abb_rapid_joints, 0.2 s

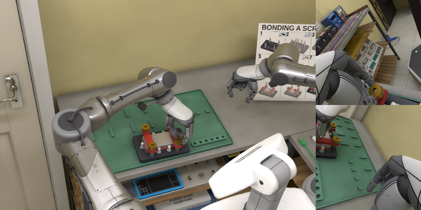R joints 83 85 -76 118 98 -48 7, 622 -291 996, 0 1 -100, 71 70 1, 27, tips 14 21 134, 16 80 135, 7 47 80, -11 43 71. L joints 88 35 -72 90 128 -73 -67, 565 -46 925, -1 -3 -100, 70 72 -3, 5, tips 17 -39 132, 26 -72 137, 7 -49 128, -11 -47 60. Torso joints 627. Base. Camera -352 408 2049, 67 -27 -69, -33 -94 5
T_ROB_R: MoveAbsJ [82.8,85.4,-75.6,118.1,97.6,-47.6,7.1], vmax, fine, tool0;
T_ROB_R: g_MoveTo 26.6;
T_ROB_R: Set_thumb [13.7,21.1,134.2];
T_ROB_R: Set_index [16.0,80.5,135.1];
T_ROB_R: Set_middle [7.0,47.2,79.7];
T_ROB_R: Set_ring [-10.8,43.2,70.8];
T_ROB_L: MoveAbsJ [87.9,35.2,-71.7,90.0,128.0,-73.1,-67.2], vmax, fine, tool0;
T_ROB_L: g_MoveTo 4.7;
T_ROB_L: Set_thumb [16.9,-39.4,132.4];
T_ROB_L: Set_index [26.0,-71.6,137.3];
T_ROB_L: Set_middle [6.5,-49.0,127.8];
T_ROB_L: Set_ring [-10.8,-46.9,60.3];
Set_torso [627.3];
Set_base [0.0,0.0,0.0];

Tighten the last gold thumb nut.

T_ROB_R: MoveAbsJ [82.8,85.4,-75.6,118.2,97.6,-47.6,7.1], vmax, fine, tool0;
T_ROB_R: g_MoveTo 26.0;
T_ROB_R: Set_thumb [14.2,21.0,134.3];
T_ROB_R: Set_index [15.8,79.8,135.0];
T_ROB_R: Set_middle [7.0,47.4,79.4];
T_ROB_R: Set_ring [-10.8,43.2,70.9];
T_ROB_L: MoveAbsJ [87.9,35.5,-72.0,90.4,128.2,-73.7,-66.6], vmax, fine, tool0;
T_ROB_L: g_MoveTo 4.0;
T_ROB_L: Set_thumb [16.9,-38.5,132.4];
T_ROB_L: Set_index [24.3,-70.6,136.8];
T_ROB_L: Set_middle [6.5,-49.9,127.8];
T_ROB_L: Set_ring [-10.8,-46.2,60.4];
Set_base [-0.1,0.2,0.0];
